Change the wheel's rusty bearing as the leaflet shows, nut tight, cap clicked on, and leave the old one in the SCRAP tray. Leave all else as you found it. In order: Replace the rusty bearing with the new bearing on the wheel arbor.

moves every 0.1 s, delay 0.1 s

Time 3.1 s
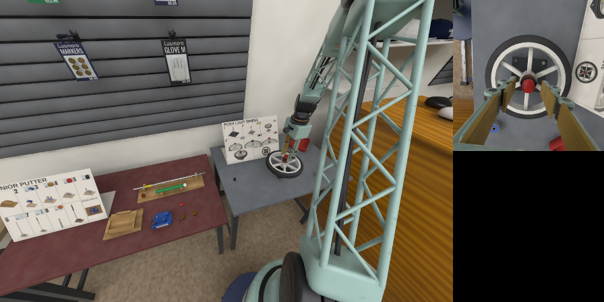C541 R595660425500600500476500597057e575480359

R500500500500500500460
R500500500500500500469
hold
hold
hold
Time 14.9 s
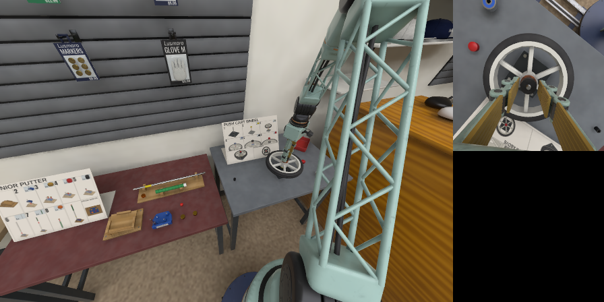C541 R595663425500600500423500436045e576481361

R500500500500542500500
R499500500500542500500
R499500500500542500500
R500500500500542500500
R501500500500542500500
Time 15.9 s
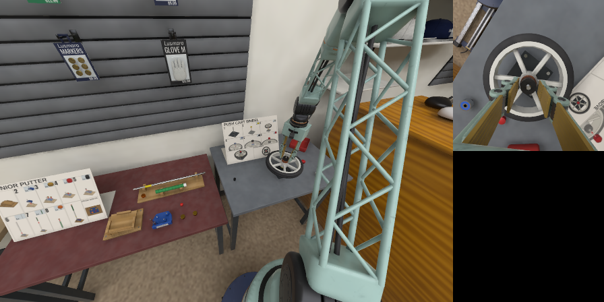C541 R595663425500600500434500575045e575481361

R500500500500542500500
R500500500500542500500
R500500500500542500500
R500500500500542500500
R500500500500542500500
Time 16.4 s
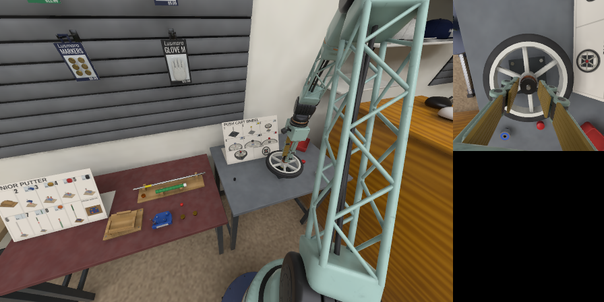C541 R595663425500600500504500600045e576481361

R500500500500542500500
R500500500500541500500
R500500500500529500500
R500500500
R500500500500502500500
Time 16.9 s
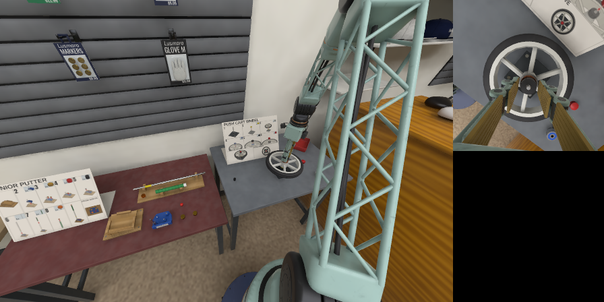C541 R595663425500600500567500574045e576481361

R500500500500500500460
R500500500500499500460
R500500500500499500460
hold
R500500500500500500464
hold
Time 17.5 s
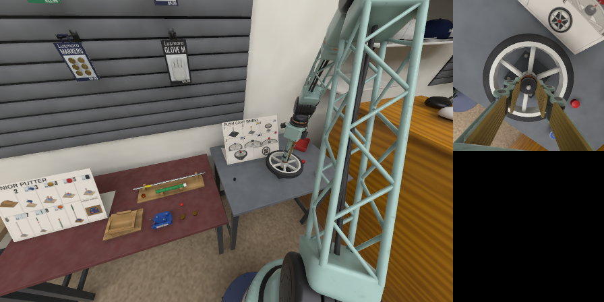C541 R595663425500600500568500573035e575481361

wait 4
R500501500
hold
hold
R500501500500483500500
R500501500500466500500
R500501500500457500500
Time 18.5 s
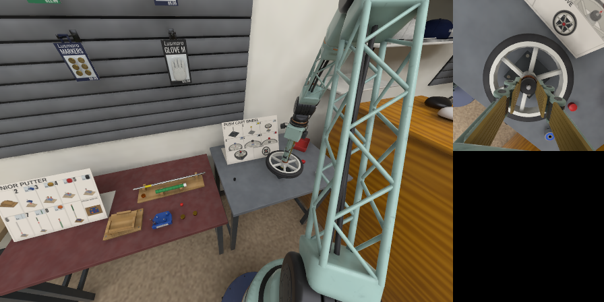C541 R595663425500600500556500583035e576481361

R500501500500457500500
R500501500500457500500
R500501500500456500500
R500501500500456500500
R500501500500457500500
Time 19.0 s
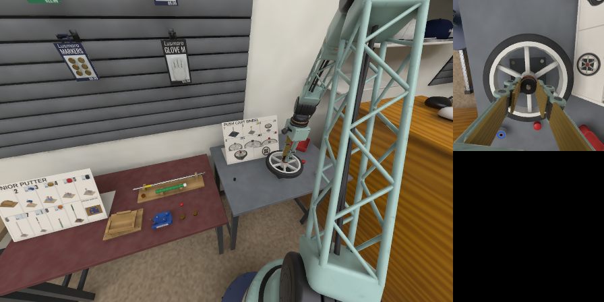C541 R595663425500600500482500598035e576481361

R500501500500457500500
R500501500500457500500
R500501500500456500500
R500501500500456500500
R500501500500457500500
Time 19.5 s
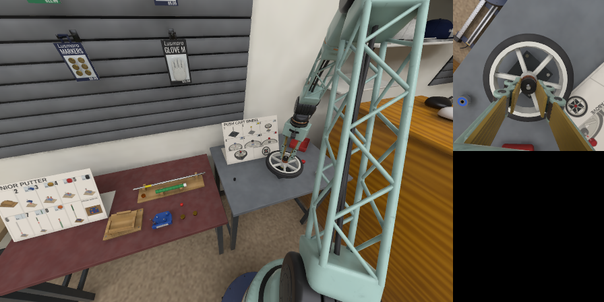C541 R595663425500600500418500558035e576481361

R500501500500457499500
R500501500500457500500
R500501500500457500500
R500501500500457500500
R500501500500457500500
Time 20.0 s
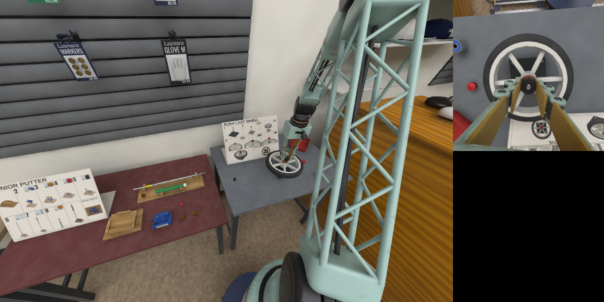C541 R595663425500600500401500485035e576481361

R500501500500457500500
R499501500500457500500
R500501500500457500500
R500501500500457500500
R500501500500457500500
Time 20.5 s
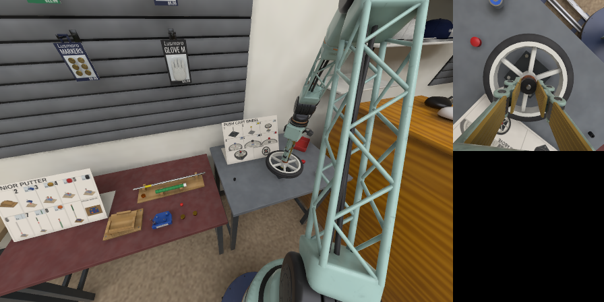C541 R595663425500600500441500420035e576481361

R500501500500457500500
R499501500500457500500
R500501500500457500500
R500501500500457500500
R500501500500457500500
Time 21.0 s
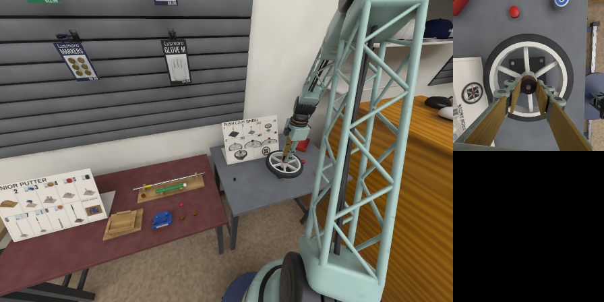C541 R595663425500600500514500401035e576481361

R499501500500457500500
R499501500500457500500
R500501500500458500500
R500501500500466500500
R500501500500476500510
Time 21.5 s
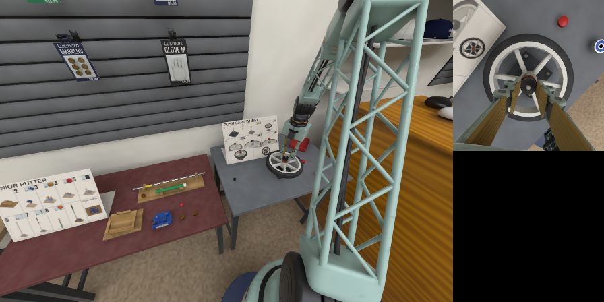C541 R595663425500600500578500438035e575481361

R500501500500487500500
hold
hold
hold
R500500500500514500500
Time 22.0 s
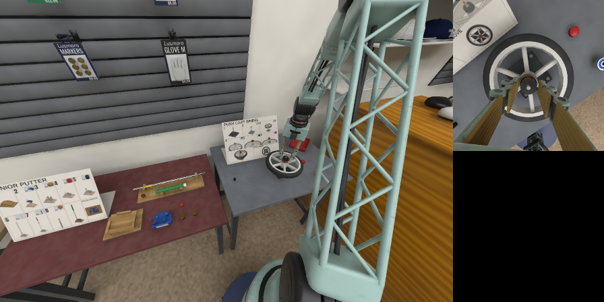C541 R595663425500600500587500451045e575481361

R500500500500530500500
R500500500500540500500
R500500500500543500500
R500500500500543500500
R500500500500542500500
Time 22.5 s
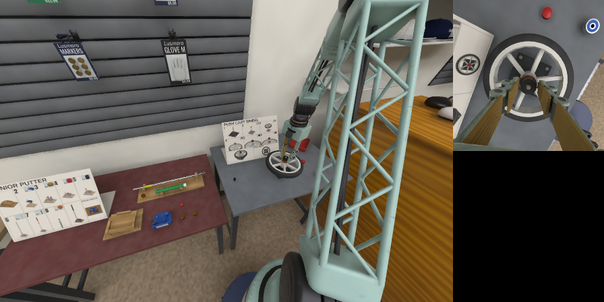C541 R595663425500600500546500411045e575481361

R500500500500542500500
R500500500500542500500
R500500500500542500500
R500500500500542500500
R500500500500542500500
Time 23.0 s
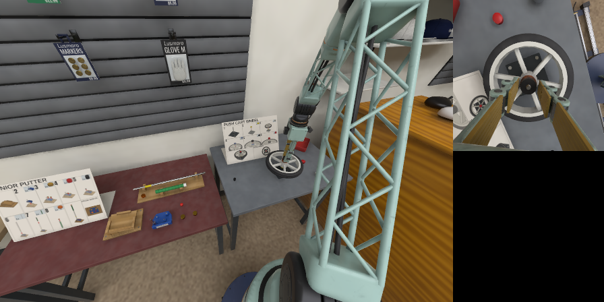C541 R595663425500600500472500404045e576481361

R500500500500542500500
R500500500500543500500
R500500500500543500500
R500500500500542500500
R500500500500542500500
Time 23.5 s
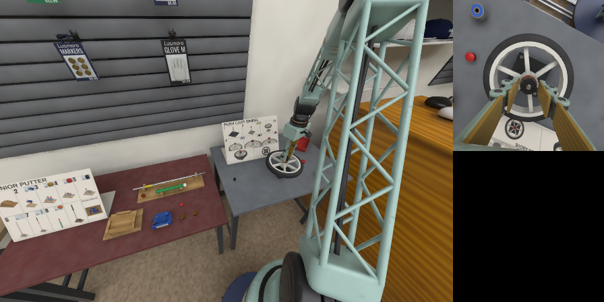C541 R595663425500600500413500451045e576481361

R500500500500542500500
R499500500500542500500
R499500500500542500500
R500500500500542500500
R501500500500542500500
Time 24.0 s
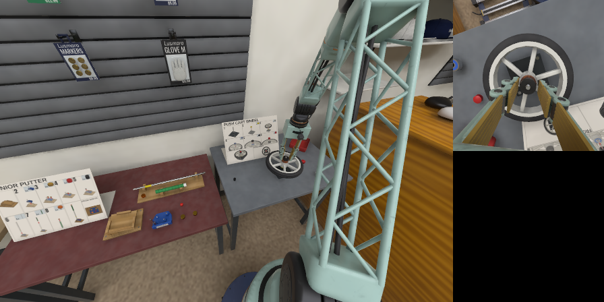C541 R595663425500600500403500524045e576481361

R500500500500542500500
R500500500500542500500
R500500500500542500500
R500500500500542500500
R500500500500542500500
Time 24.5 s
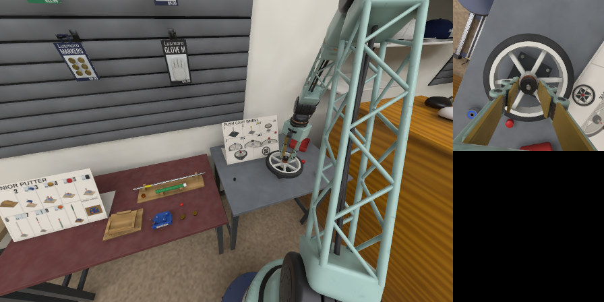C541 R595663425500600500447500585045e576481361

R500500500500542500500
R500500500500543500500
R500500500500542500500
R500500500500542500500
R500500500500542500500
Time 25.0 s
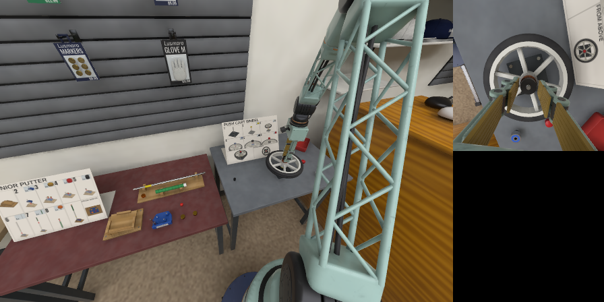C541 R595663425500600500520500598045e576481361

R500500500500542500500
R500500500500535500500
R500500500500519500500
hold
hold
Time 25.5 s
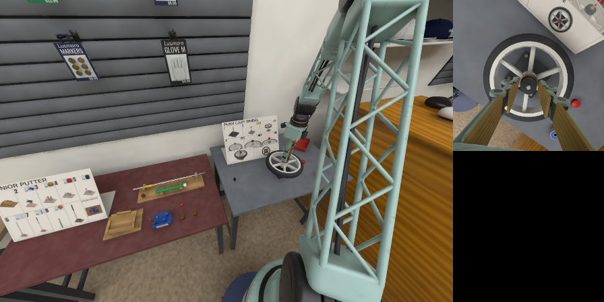C541 R595663425500600500569500573045e576481361

R500500500500499500460
R500500500500500500460
R500500500500500500460
R500500500500500500460
R500500500500500500490
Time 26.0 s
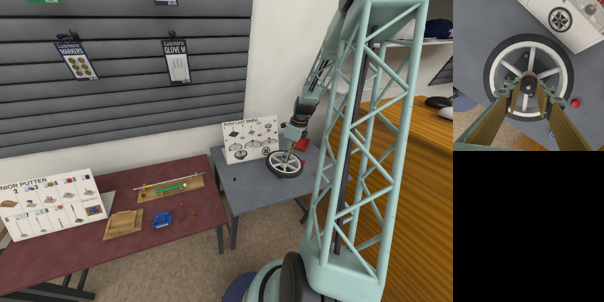C541 R595663425500600500568500573034e576481361

R500500500500500500490
R500500500500492500490
R500500500500476500500
R500500500500462500500
R500500500500457500500
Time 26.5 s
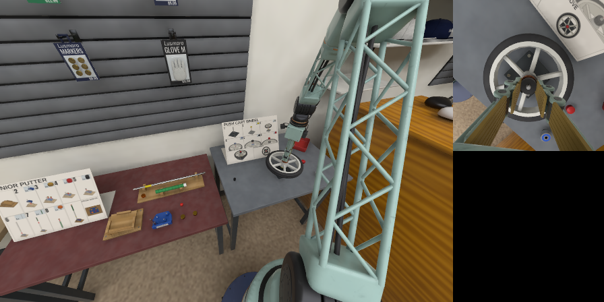C541 R595663425500600500551500586034e576481361

R500500500500457500500
R500500500500458500500
R500500500500457500500
R500500500500457500500
R500500500500457500500
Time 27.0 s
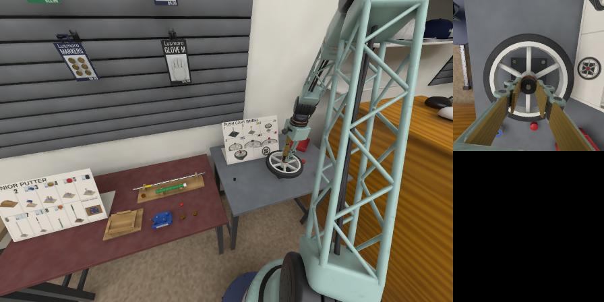C541 R595663425500600500476500597034e575481361

R500500500500457500500
R500500500500457500500
R500500500500457500500
R500500500500457501500
R500500500500457501500
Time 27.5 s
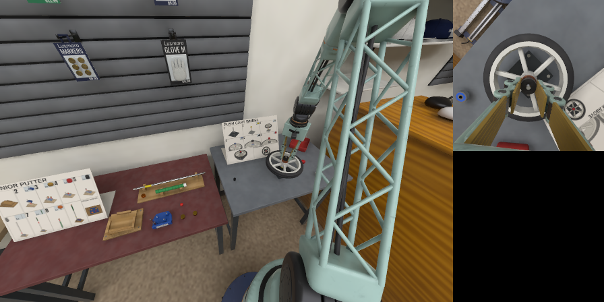C541 R595663425500600500415500552034e575481361

R500500500500458500500
R500500500500458500500
R500500500500457500500
R500500500500457500500
R500500500500457500500
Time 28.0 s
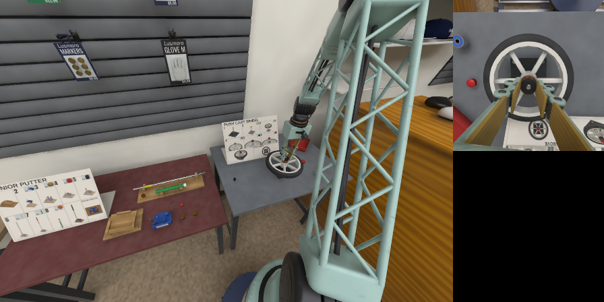C541 R595663425500600500402500478034e575481361

R500500500500457500500
R500500500500457500500
R500500500500457500500
R500500500500457500500
R500500500500457500500
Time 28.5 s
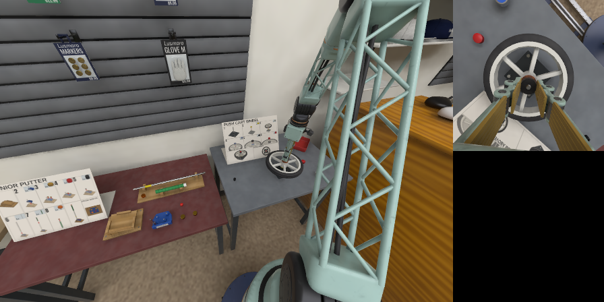C541 R595663425500600500446500416034e575481361

R500500500500458500500
R500500500500458500500
R500500500500457500500
R500500500500457500500
R500500500500457500500
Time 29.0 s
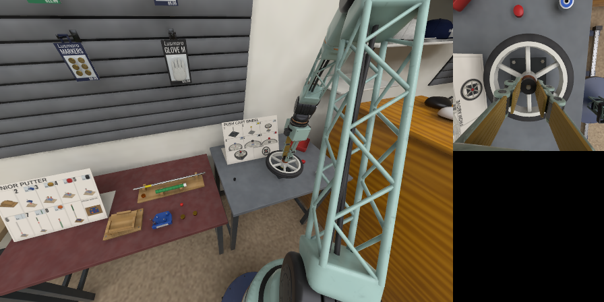C541 R595663425500600500520500402034e576481361

R500500500500457500500
R500500500500457500500
R499500500500460500500
R500500500500470500500
R500500500500481500500
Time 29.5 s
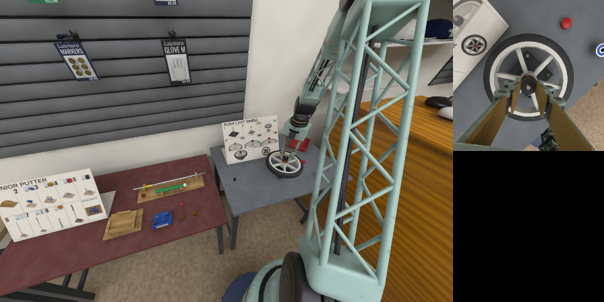C541 R595663425500600500581500441034e576481361

R500500500500491500500
hold
hold
R500500500500500500511
hold
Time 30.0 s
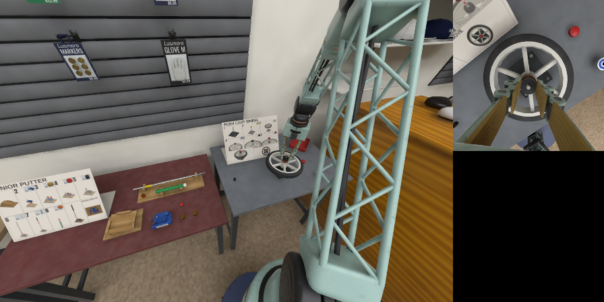C541 R595663425500600500587500452034e576481361

hold
hold
R500500500500505500500
R500500500500521500500
R500500500500535500500
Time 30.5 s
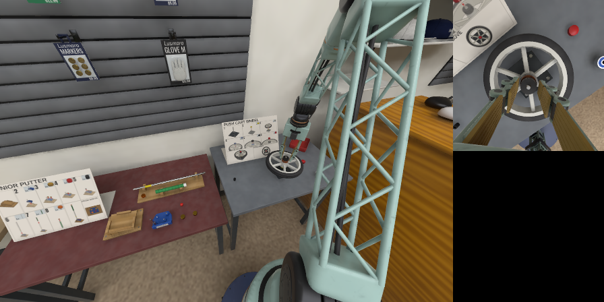C541 R595663425500600500585500447045e576481361

R500500500500542500500
R500500500500542500500
R500500500500542500500
R500500500500542500500
R500500500500542500500
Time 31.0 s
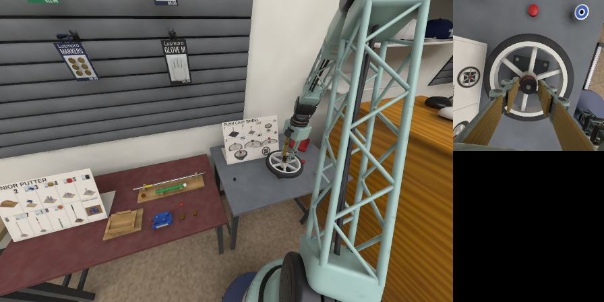C541 R595663425500600500526500404045e576481361

R500500500500542500500
R500500500500543500500
R500500500500542500500
R500500500500542500500
R500500500500542500500
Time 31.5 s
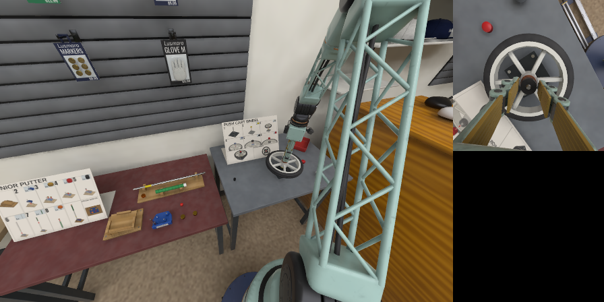C541 R595663425500600500452500412045e576481361

R499500500500542500500
R499500500500542500500
R500500500500542500500
R501500500500542500500
R500500500500542500500
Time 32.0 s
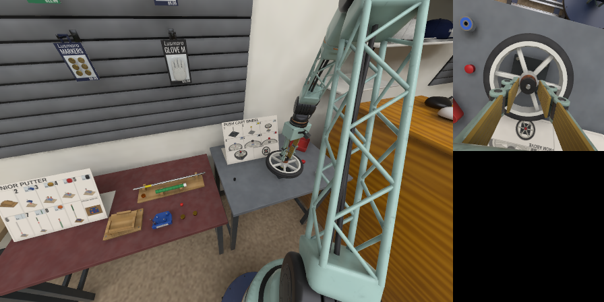C541 R595663425500600500405500470045e575481361

R500500500500543501500
R500500500500543501500
R501500500500542500500
R500500500500542500500
R499500500500542500500
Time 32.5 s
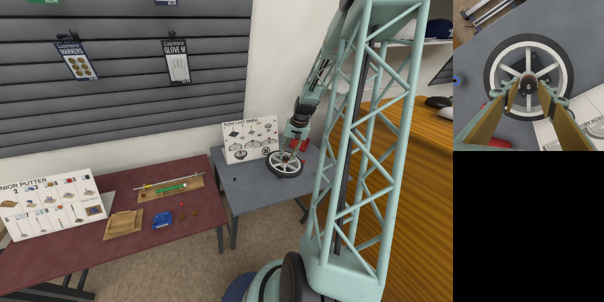C541 R595663425500600500410500544045e576481361

R500500500500542500500
R500500500500542500500
R500500500500542500500
R500500500500542500500
R500500500500542500500
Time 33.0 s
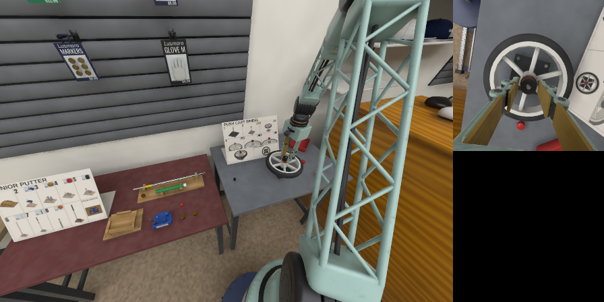C541 R595663425500600500466500594045e575481361

R500500500500542500500
R500500500500542500500
R500500500500542500500
R500500500500542500500
R500500500500541500500
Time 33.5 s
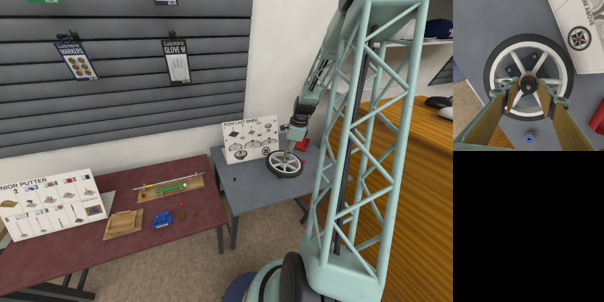C541 R595663425500600500541500591045e575481361

R500500500500529500500
hold
hold
R500500500500499500460
R500500500500500500460
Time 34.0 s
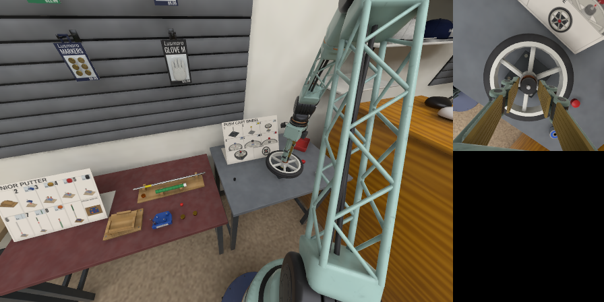C541 R595663425500600500568500573045e575481361

R500500500500500500460
R500500500500500500460
R500500500500500500490
R500500500500500500490
R500500500500499500490
R500500500500486500500
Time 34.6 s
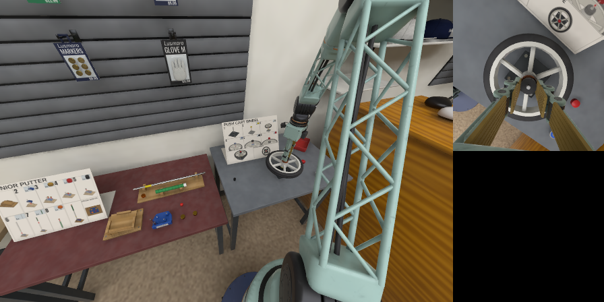C541 R595663425500600500568500573035e575481361

R500500500500469500500
R500500500500459500500
R500500500500457500500
R500500500500458500500
R500500500500457500500
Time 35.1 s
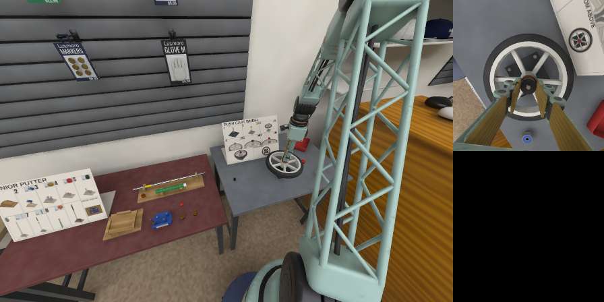C541 R595663425500600500523500597034e575481361

R500500500500457500500
R500500500500457500500
R500500500500458500500
R500500500500457500500
R500500500500457500500
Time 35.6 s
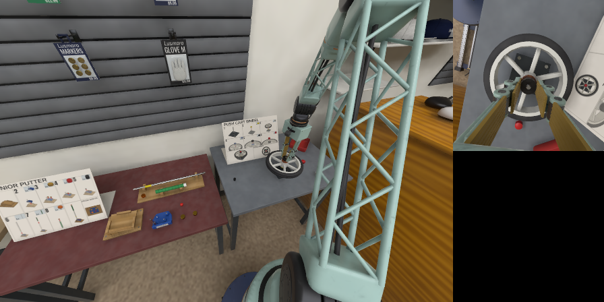C541 R595663425500600500449500586034e575481361

R500500500500457500500
R500500500500457500500
R500500500500457500500
R500500500500458500500
R500500500500458500500
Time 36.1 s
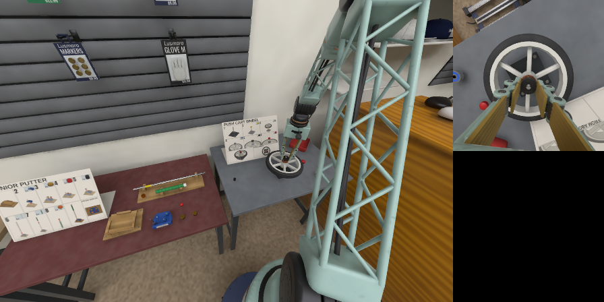C541 R595663425500600500403500525034e575481361

R500500500500457500500
R500500500500457500500
R500500500499457500500
R500500500500457500500
R500500500500457500500
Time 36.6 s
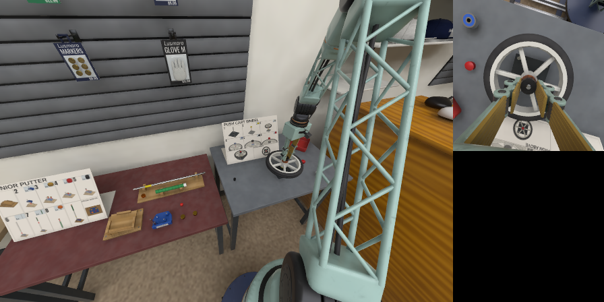C541 R595663425500600500413500451034e576481361

R500500500500457500500
R500500500499457500500
R500500500500457500500
R500500500500458500500
R500500500500458500500
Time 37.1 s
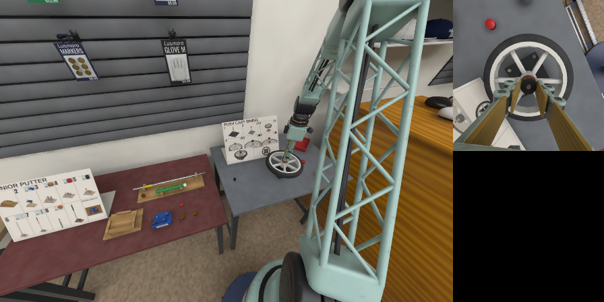C541 R595663425500600500473500404034e575481361

R500500500500457499500
R500500500500457500500
R500500500500457500500
R500500500500457500500
R500500500500457500500
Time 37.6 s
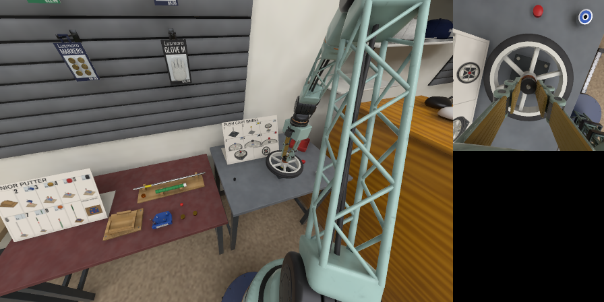C541 R595663425500600500548500412034e576481361

R500500500500464500500
R500500500500474500510
R500500500500485500500
R500500500500494500500
hold
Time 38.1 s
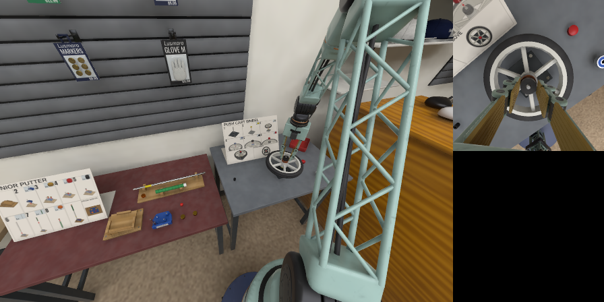C541 R595662425500600500587500451044e576481361

hold
R500500500500511500500
R500500500500527500500
R500500500500539500500
R500500500500543500500
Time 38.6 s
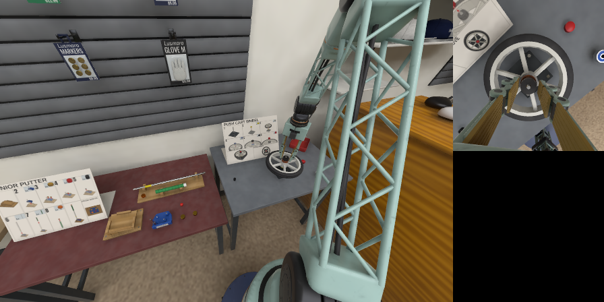C541 R595662425500600500578500437045e576481361

R500500500500543500500
R500500500500542500500
R500500500500542500500
R500500500500542500500
R500500500500542500500
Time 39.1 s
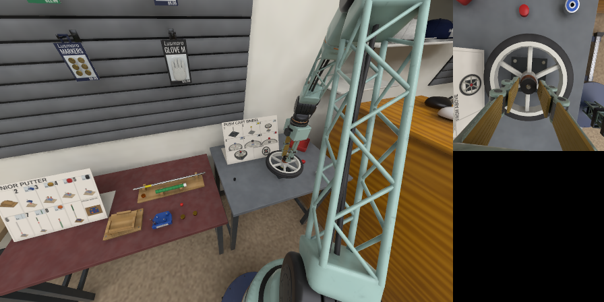C541 R595662425500600500513500401045e576481361

R500500500500542500500
R500500500500542500500
R500500500500542500500
R500500500500542500500
R500500500500543500500
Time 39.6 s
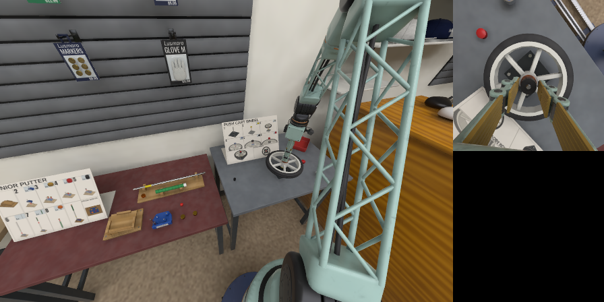C541 R595662425500600500441500419045e576481361

R500500500500542500500
R500500500500542500500
R500500500500542500500
R500500500500542500500
R500500500500542500500
